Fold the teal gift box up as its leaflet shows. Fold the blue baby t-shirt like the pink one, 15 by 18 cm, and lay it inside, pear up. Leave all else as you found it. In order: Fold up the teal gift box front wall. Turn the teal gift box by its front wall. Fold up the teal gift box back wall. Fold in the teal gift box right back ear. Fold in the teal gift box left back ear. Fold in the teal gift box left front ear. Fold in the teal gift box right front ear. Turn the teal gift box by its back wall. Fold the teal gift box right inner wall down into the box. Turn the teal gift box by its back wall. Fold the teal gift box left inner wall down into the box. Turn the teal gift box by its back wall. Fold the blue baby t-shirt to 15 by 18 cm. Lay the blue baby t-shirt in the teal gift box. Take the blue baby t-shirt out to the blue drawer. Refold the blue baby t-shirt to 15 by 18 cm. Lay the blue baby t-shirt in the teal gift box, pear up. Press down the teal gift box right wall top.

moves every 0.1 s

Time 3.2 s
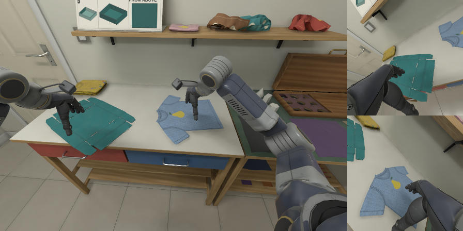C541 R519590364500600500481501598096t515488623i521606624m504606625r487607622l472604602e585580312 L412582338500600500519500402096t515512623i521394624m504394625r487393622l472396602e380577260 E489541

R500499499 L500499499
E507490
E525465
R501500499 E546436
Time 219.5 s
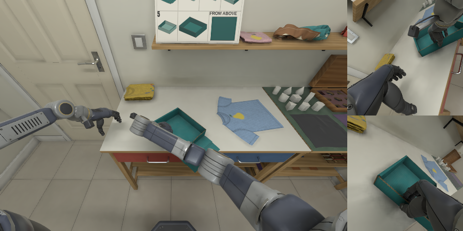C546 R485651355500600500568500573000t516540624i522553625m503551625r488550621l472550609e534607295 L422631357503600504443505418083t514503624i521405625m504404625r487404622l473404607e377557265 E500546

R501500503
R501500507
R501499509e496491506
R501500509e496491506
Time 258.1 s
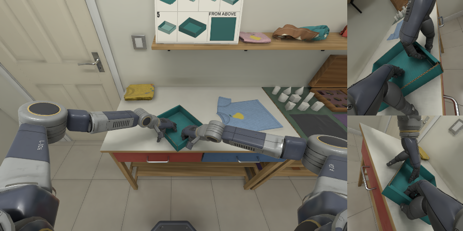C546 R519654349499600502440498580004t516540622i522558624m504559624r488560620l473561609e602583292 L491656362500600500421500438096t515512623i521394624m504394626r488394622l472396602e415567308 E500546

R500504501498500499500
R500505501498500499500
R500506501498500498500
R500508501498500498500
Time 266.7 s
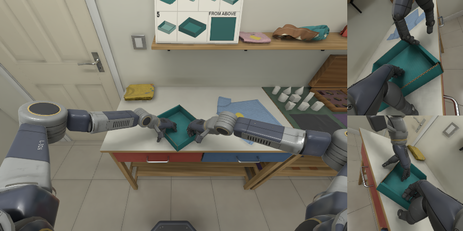C546 R526642348501600501439500580034t515523625i521571625m504573628r488571621l473574609e608573289 L491656362500600500421500438096t515512623i521394624m504394625r488394622l472396602e415567308 E500546

R501508499m500504499
R501509498m500503499
R501510498
R501511498m500502501
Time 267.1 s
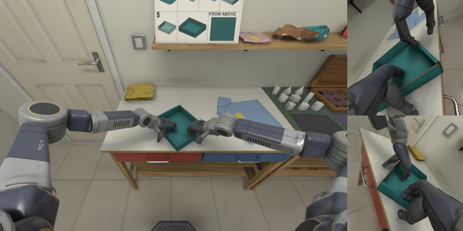C546 R526643348500600502439498580034t515523625i521571625m504573625r488571621l473574609e608574289 L491656362499600500421500438096t515512623i521394624m504394625r488394622l472396602e415567308 E500546

R502513497m500502501
R502515497i500501501m500502501
R503517497
R503519496m500501502 Lm499500502
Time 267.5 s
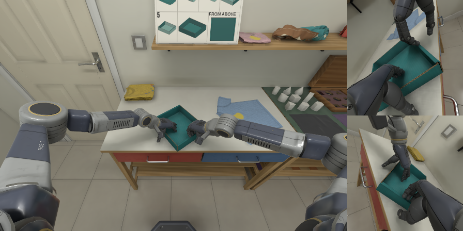C546 R526644349498600503439496580034t515523625i521570625m504573625r488571621l473574609e609576288 L491656363499600500421500438096t515512623i521394624m504393625r488394622l472396602e415567309 E500546

R503521496i501502501
R504522496m501501502
R504523495
Ri501503502e496502504 Lm500501501
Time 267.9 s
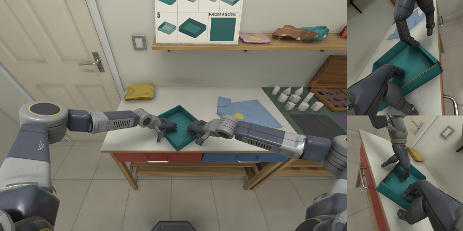C546 R526644349497600505440495579034t515523625i521570625m504572625r488571621l473574609e609577288 L491656363499600500421500438096t515512623i521394624m503392625r488394622l472396602e415567309 E500546

Ri500503502m500501502
Rm500500502 Lm500502501
hold
Ri501504502 Lm500502502
hold
Rm501499502
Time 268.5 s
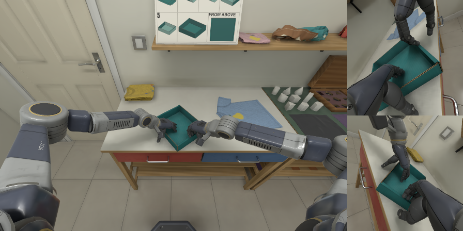C546 R526644349497600505440494579034t515523625i521570625m504573625r488571621l473574609e610576288 L490656363499600500421500438096t515512623i521394624m504393625r488394622l472396602e415567309 E500546

R503521496494500496500t500499500i501505502m501500502r500501500 L499509499t500498501i500503501m500505501r500502500l500502501
R502512497i501506502 L499502499498501502500t500495502i500506502m500503501
R502501498t500498500i501507501m500500501r500502500l500502500 L499495499499502499500t500489503i500510503m500505501r500505500l500503502
R504492499 L498492497499502499500t500483504i500512503m501508501
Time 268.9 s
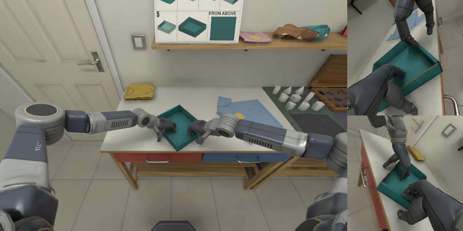C546 R527643347499600501440498580038t515521625i522575627m505573627r488573621l473575609e609574286 L490655361501600500420501440090t515504625i521402627m503396626r488398622l472399604e413567306 E500546

R507482500498501498500t500498499i500504499m500501500r500502500l500503500 L497492494i500509501r500505500l500503502
R513476498500503500500t500498500i499500499m500502499r500502500e508483494 L497494492t501488502i500507500m500504500
R520479496501506500500t500497500i499499499m500502499r500503500l499502500e512484488 L496495493t500508497i500496497m500503499r500505500l500503502
R525482497502507501500t500497500i499500499m499503499r500503500l499503500 L497496494i500495498m500503499l500503501
